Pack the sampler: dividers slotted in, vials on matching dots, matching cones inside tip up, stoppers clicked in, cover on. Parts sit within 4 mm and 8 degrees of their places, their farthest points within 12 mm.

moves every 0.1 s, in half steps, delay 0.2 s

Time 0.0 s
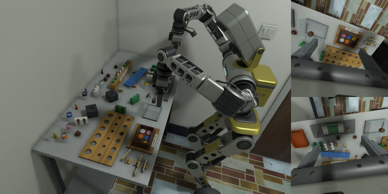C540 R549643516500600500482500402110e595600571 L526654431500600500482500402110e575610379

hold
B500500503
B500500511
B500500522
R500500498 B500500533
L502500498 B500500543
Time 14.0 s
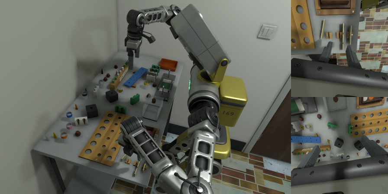C540 R494635474500600500479500402110e541592528 L501690376508598516588500453037e541638310

L504516499
L500504500500496500500
hold
hold
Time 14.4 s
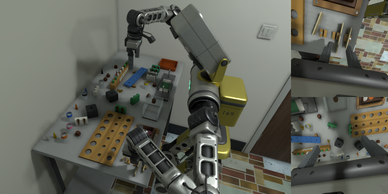C540 R494635474500600500479500402110e541592528 L504697375506598520595500470037e548643309

L502522512500502500477
L504544524
L505546517
L503534506
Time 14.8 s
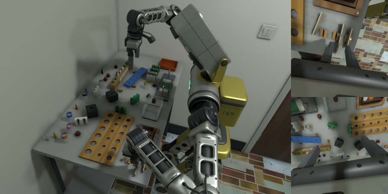C540 R494635474500600500479500402110e541592528 L504699375506598520596500471016e547643309

L500518500
L500506500
hold
hold
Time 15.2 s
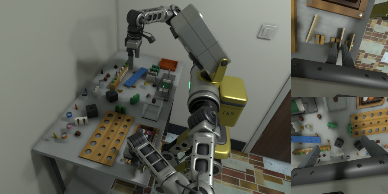C540 R494635474500600500479500402110e541592528 L505707378506598520595500470014e544641310

L500500500500500500486
hold
hold
hold
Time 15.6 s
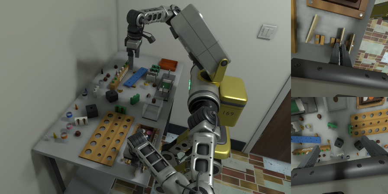C540 R494635474500600500479500402110e541592528 L505707378506598520595500470002e544641310

hold
hold
L500474500
L501446506
L503430528
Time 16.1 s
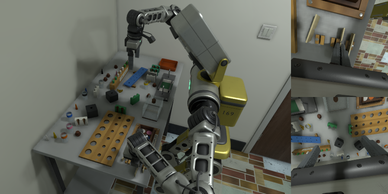C540 R494635474500600500479500402110e541592528 L505706378506598520595500470002e544641310

L507430556
L512448585
L516470609502498500500
L517488615
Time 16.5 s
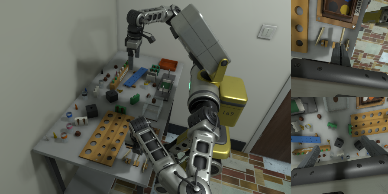C540 R494635474500600500479500402110e541592528 L506692386506598519595500470002e539637311

L516498609502498500500
L513510593
L510518573
L505524546
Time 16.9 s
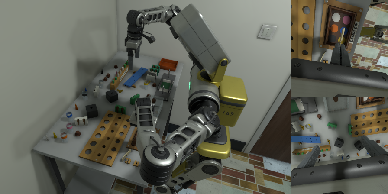C540 R494635474500600500479500402110e541592527 L510690410506598519596500471002e515623326

L502526522
L499518506
hold
hold
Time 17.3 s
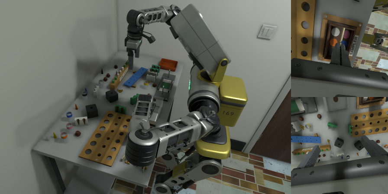C540 R494635474500600500479500402110e541592527 L511695418506598520596500471002e504621338

L500500500
L500502500
L500510498
L500520498
L500526498
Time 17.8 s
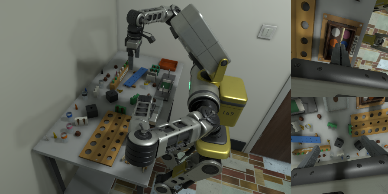C540 R494635474500600500479500402110e541592528 L511695418506598520596500472002e504621338

L500530498e493508507
L500528500
L502524500
L502514500
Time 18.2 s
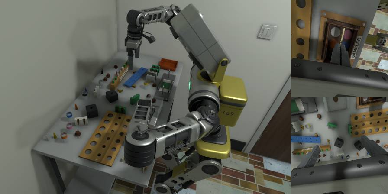C540 R494635474500600500479500402110e541592528 L511701418506598520596500472002e503623338

hold
hold
L500502500500500500512
hold
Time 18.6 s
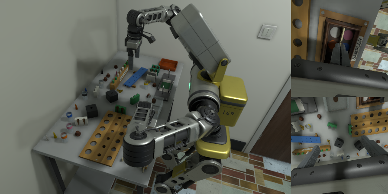C540 R494635474500600500479500402110e541592528 L511703418506598520596500472002e502625339

hold
hold
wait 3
L497472496498502500500
L490446487494506501500
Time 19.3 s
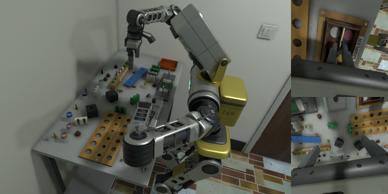C540 R494635474500600500479500402110e541592528 L511704418506598520596500472014e502625339

L471446462490514504500
L453462437487520504500
L440482421485524505500
L440496419485524507500e537504464
